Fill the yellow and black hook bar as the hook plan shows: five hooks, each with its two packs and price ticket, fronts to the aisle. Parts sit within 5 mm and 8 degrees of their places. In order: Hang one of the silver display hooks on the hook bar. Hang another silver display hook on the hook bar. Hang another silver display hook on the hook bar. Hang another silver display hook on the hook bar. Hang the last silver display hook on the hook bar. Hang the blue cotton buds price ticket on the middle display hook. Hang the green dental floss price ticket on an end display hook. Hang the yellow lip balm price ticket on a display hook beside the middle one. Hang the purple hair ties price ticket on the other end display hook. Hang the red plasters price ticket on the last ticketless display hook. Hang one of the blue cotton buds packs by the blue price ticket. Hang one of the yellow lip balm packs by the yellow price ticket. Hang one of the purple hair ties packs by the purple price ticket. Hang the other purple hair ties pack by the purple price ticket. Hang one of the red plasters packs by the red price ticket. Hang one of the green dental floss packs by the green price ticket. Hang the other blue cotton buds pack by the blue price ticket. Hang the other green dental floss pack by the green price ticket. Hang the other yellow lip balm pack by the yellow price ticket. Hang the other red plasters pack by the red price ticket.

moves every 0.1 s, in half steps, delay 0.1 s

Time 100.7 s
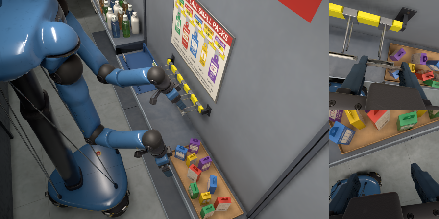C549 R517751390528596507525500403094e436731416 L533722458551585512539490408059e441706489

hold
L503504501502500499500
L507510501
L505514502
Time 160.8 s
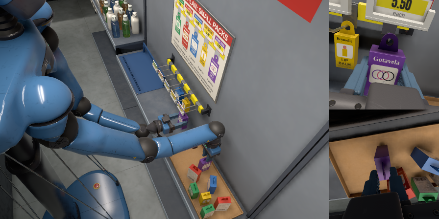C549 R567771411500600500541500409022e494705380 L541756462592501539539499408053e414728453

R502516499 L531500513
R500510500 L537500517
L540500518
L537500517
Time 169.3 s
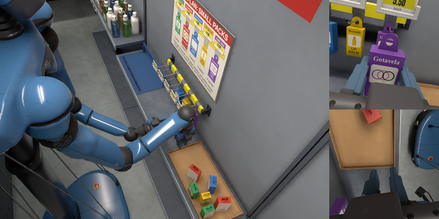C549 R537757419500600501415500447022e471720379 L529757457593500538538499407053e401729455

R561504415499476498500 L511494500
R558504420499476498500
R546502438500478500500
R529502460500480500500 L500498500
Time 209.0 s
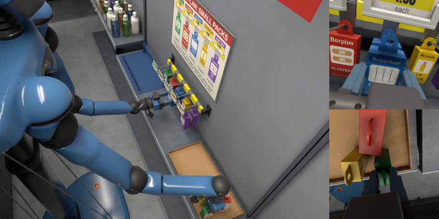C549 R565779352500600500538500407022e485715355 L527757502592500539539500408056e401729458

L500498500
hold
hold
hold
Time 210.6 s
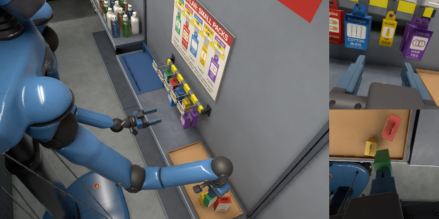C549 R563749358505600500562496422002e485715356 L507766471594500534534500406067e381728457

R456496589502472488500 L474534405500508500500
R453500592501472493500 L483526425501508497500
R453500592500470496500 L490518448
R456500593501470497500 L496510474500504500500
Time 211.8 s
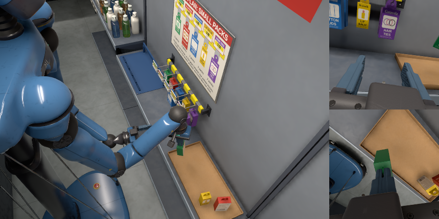C549 R532749420513599508597489477002e464723374 L501774451596500528528500404067e384729461

R452520584495472509500
R452534580491472510500
R454544577489470511500
R455546576489470511500
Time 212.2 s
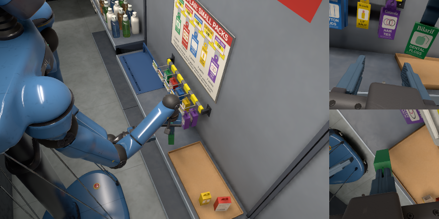C549 R522755439505600504600495500002e464721382 L501774451596500528528500404067e384729461

R458544573492472507500
R467536557497472503500
R478522537501472502500
R490510517503482501500
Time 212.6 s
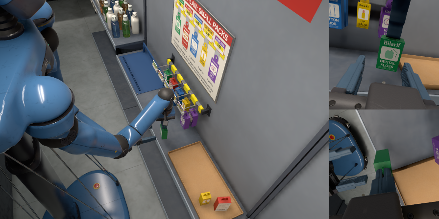C549 R514764453500600499597500523002e464718391 L501774451596500528528500404067e384729461

R498502505
R500500500500500500500
hold
hold
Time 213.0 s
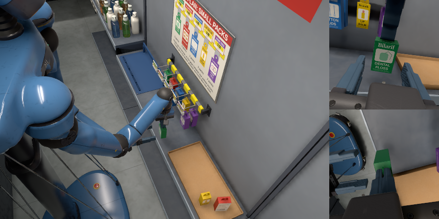C549 R513765454500600500596500528002e464717392 L501774451596500528528500404067e384729461

L508500503
L519500505
L532498509
L539500510
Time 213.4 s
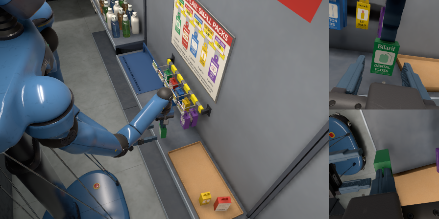C549 R513765455500600500596500527002e464717392 L504774452596500528528500404067e386729460

L541500511
L539500512501500502500
L530498510
L517500506
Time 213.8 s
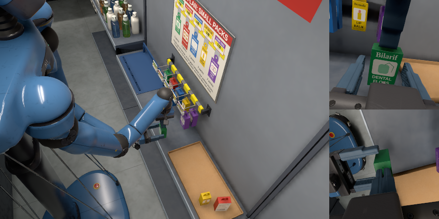C549 R513765454500600500596500527002e464717392 L513774454596500528528501404067e392730457

L508500503
hold
hold
L499500498500500500477
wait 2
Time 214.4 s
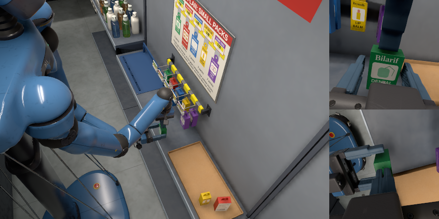C549 R513765454500600500596500527002e464717392 L515774455596500528528501404067e394730457

hold
hold
hold
hold
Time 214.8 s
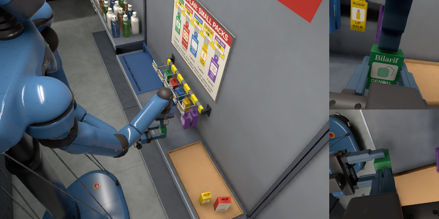C549 R513765454500600500596500527002e464717392 L515774455596500528528501404049e394730457

hold
R499500498500500500520
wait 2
L501498502
R500498500
hold
R501494497
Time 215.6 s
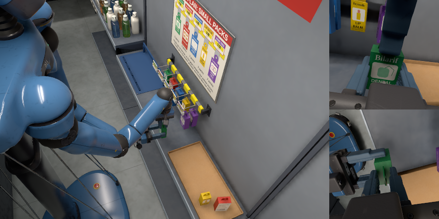C549 R513765454500600500596500527022e464717392 L515774455596500528528501404049e394730457

R503486492
R508474482
R516462470
R524464453500506500500 L498498505
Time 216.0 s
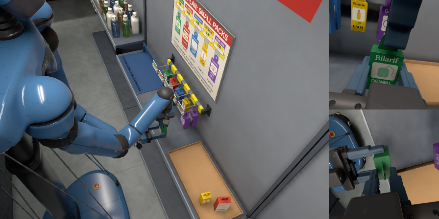C549 R514761452500600500596500527022e464718391 L515774455596500528528500404049e394730457

R536480436501520497500 L495494519500498500500
R545494424501532497500 L489490543
R550502415502536499500 L482482572500496500500
R553506412500534500500 L476478590
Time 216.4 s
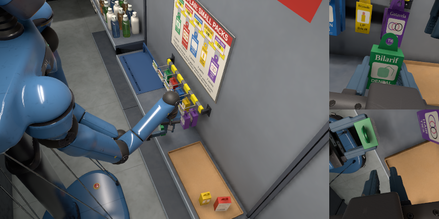C549 R522756439501600501599499514022e466720385 L514773460596500528528501404049e391730457

R553506414499534498500 L474476597499494498500
R551508413498536501500 L475476599
R551508413499536503500 L474476597500494500500
R552506414498534501500 L476478594500494500500
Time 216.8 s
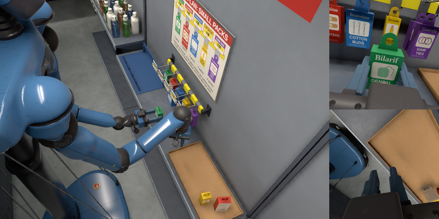C549 R533758419501600501599499486022e468721377 L509768481595500531531500405049e384729455

R548504420498530501500 L478478589499494498500
R545504426498528501500 L478480584
R546506427497530499500 L478480584500496500500
R545506426499530498500 L479478586500494500500
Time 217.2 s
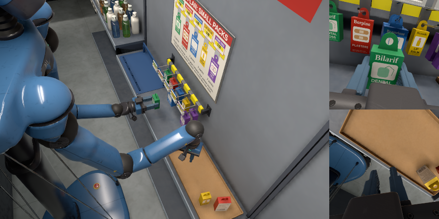C549 R544759401500600500593500463022e472721371 L504763501594500534534500406049e383729451

R546506421500530500500 L478478589500494500500
R550506415500534500500 L477478593500496500500
R552506414499536498500 L483478591500496500500
R551504417499534498500 L488482582
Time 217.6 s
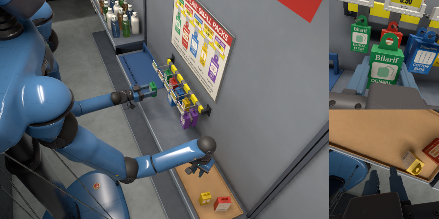C549 R554761383500600500581501441022e478719366 L499759521593500537537500407049e388729450

R541504431498534501500 L495488562
R529502454498536501500 L499494541500498500500
R514500477499554498500 L502496521
R503498492499580498500
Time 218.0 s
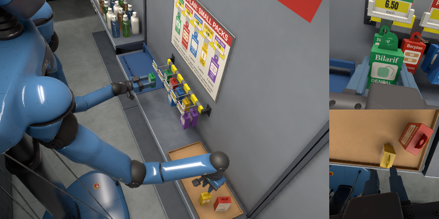C549 R563762368499600500562500421022e485715361 L498756535592500539539500408049e394730455

R499500498499566498500
R498500501500528500500
R498500501
hold
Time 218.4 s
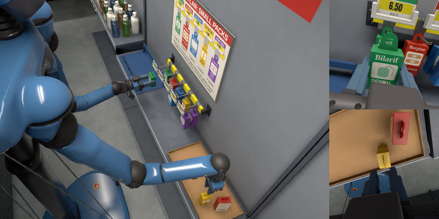C549 R564762367500600500524500403022e485715360 L498756536592500539539500408049e395730455

hold
R500508500 L505498502
R499518498 L514498507
R499532498 L524498512
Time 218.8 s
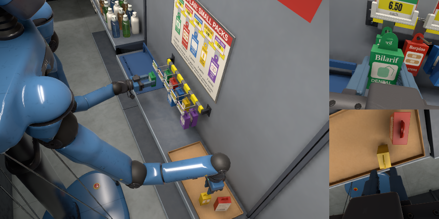C549 R564763367500600500524500403022e485715360 L499756536592500539539500408049e395730456

R499544498 L532498515
R500548500 L531500513
R500542500 L526502511
R500532500 L521504509
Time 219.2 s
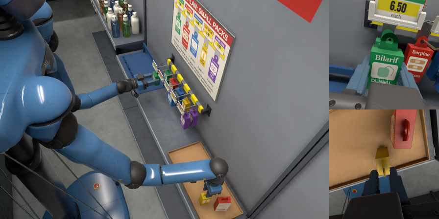C549 R563772367500600500524500403022e484716360 L505756539592500539539500408049e399729460

R500522500 L516504507
R500512500 L514504507
L514504507
L512504504
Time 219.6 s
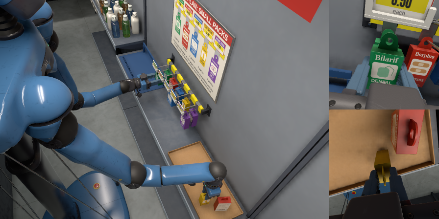C549 R564777367500600500524500403022e484716360 L509757541592500539539500408049e403729464

L507504501
L503502501
hold
hold
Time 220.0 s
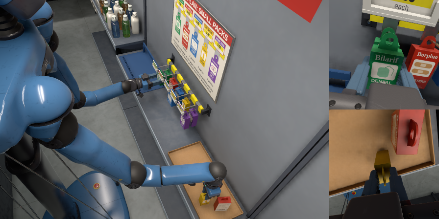C549 R564777367500600500524500403022e484716360 L511757541592500539539500408049e404729465

R500498500500500500478 L498500501500500500510
hold
R500500500 L500500500
hold
hold
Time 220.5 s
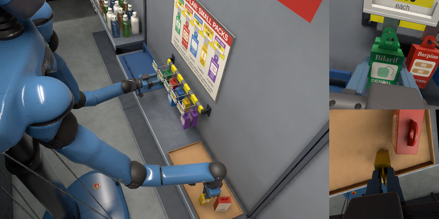C549 R564777367500600500524500403006e484716360 L511758541592500539539500408055e404729465

hold
hold
R499494498 L492500497
R500484500 L482498492
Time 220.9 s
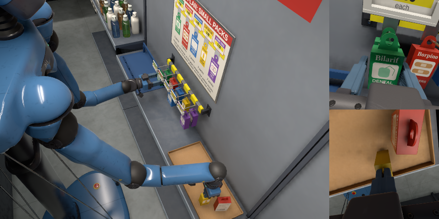C549 R564777367500600500524500403002e484716360 L511758541592500539539500408059e404729465

R497470503 L465498482
R495458509 L447500470
R483462526500512500500 L446504451
R469474547500526500500 L461508430500502500500
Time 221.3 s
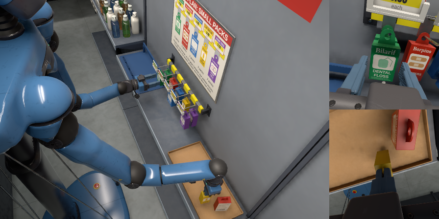C549 R563771368500600500524500403002e483716361 L503758537592500539539500408059e398730459

R461488563500534500500 L481514411500504500500
R458494573500536500500 L498518399499504498500
R456496574500536500500 L506518396499504498500
R456496574503534501500 L507520396500506500500
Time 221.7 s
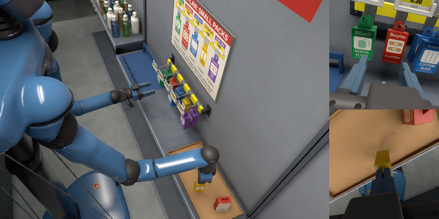C549 R555768381501600499501499400002e478719365 L498761519593500537537500407059e387729449

R457498569503532501500 L506518403502506499500
R461498563500530500500 L504516410
R464498560500530500500 L505516412500504500500
R465496562500530500500 L506516413500506500500
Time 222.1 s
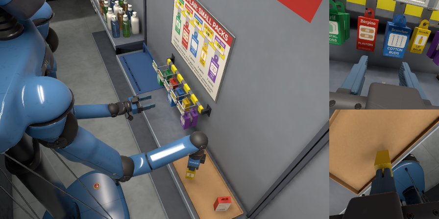C549 R546767396501600499476500403002e472721370 L499765497594500535535500406059e379728449

R463496563501530502500 L505516412
R460498566503532501500 L507518405500504500500
R458496571502534499500 L506518398500506500500
R455496574500534500500 L506520396500506500500
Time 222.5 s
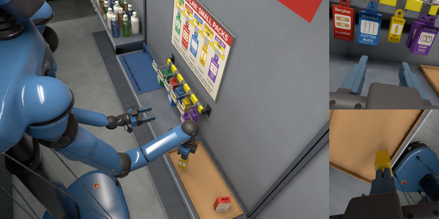C549 R538767411500600500453500412002e468722374 L500769477595500532532500405059e376727456

R455496576500536500500 L506520396500506500500
R455496576500536500500 L507516415
R455496574503536501500 L506510441
R456496574503536501500 L504504468500502500500
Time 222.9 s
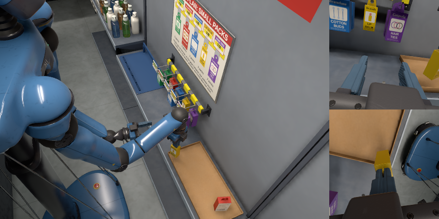C549 R528766428501600499431500428002e466721380 L501773455596500528528500404059e382728461

R455496574500536500500
R455496574500536500500
R456496574502536499500
R466496559502536499500
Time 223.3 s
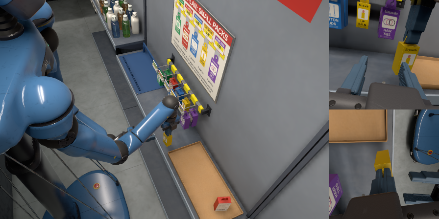C549 R518765444500600499414500450002e464719387 L501774451596500528528500404059e384729461

R475498540500534500500
R487498520501524502500
hold
hold
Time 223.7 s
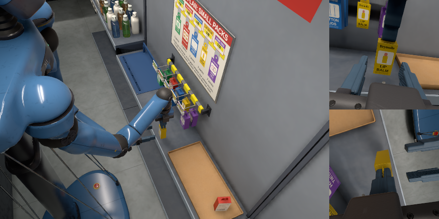C549 R513765454500600499404500471002e464717392 L501774451596500528528500404059e384729461

R500500500
hold
L505500502
L517500504
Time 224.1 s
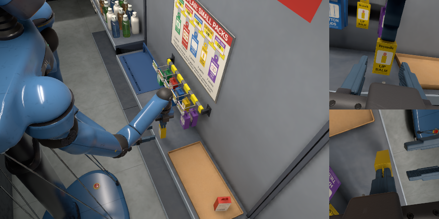C549 R513765454500600500404500472002e464717392 L501774451596500527527500404059e384729461

L529500508
L541500509
L541500511
L539500510
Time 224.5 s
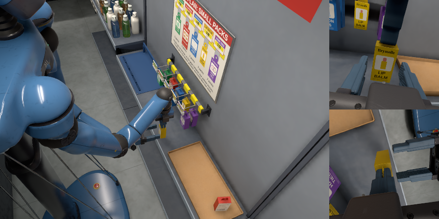C549 R513765454500600500404500472002e464717392 L509774453596500527527500404059e388729459

L532500509
L522500506
L510498504
hold
